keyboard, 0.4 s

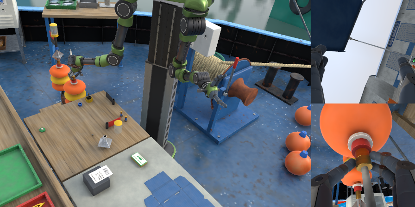R -552 1280 1856, -37 91 21, -66 -10 -75, 23, tips 0 -21 144, 12 20 146, -12 18 146. L 411 747 1068, 25 -58 -77, 18 81 -56, 126, tips 0 75 145, 12 -74 147, -12 -74 147. Base. Camera 2178, 6 63 78, 100 -10 0

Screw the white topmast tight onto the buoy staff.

R> d1 r1 w2 q20 x8 thumb 0 5 -1 index 0 -6 -2 middle 0 -6 -2
